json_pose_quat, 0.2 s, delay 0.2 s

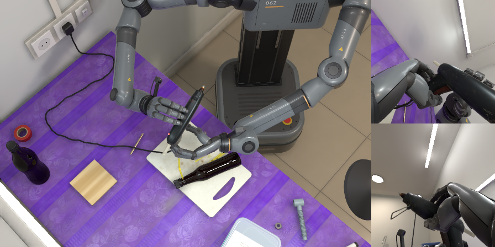R 486 -356 316, 45 89 5, 33 -22 92, 43, tips 16 15 124, 26 74 124, 6 74 124, -15 74 121. L 522 -380 236, -52 -83 20, -83 55 12, 42, tips 16 -15 123, 26 -75 124, 6 -73 124, -15 -75 121. Camera 1124 -325 1641, -42 -2 -91, 2 100 -3
{"right": {"position": [0.486, -0.356, 0.316], "rotation": [0.022, 0.291, 0.623, 0.726], "gripper": 0.043, "thumb": [0.016, 0.015, 0.124], "index": [0.026, 0.074, 0.124], "middle": [0.006, 0.074, 0.124], "ring": [-0.015, 0.074, 0.121]}, "left": {"position": [0.522, -0.380, 0.236], "rotation": [0.701, 0.339, -0.532, 0.333], "gripper": 0.042, "thumb": [0.016, -0.015, 0.123], "index": [0.026, -0.075, 0.124], "middle": [0.006, -0.073, 0.124], "ring": [-0.015, -0.075, 0.121]}}

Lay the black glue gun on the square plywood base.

{"right": {"position": [0.485, -0.355, 0.318], "rotation": [0.023, 0.289, 0.623, 0.727], "gripper": 0.028, "thumb": [0.021, 0.051, 0.114], "index": [0.024, 0.055, 0.120], "middle": [0.006, 0.066, 0.122], "ring": [-0.016, 0.070, 0.120]}, "left": {"position": [0.516, -0.375, 0.239], "rotation": [0.700, 0.343, -0.531, 0.332], "thumb": [0.016, -0.013, 0.124], "index": [0.026, -0.078, 0.123], "middle": [0.006, -0.075, 0.124], "ring": [-0.015, -0.077, 0.121]}}
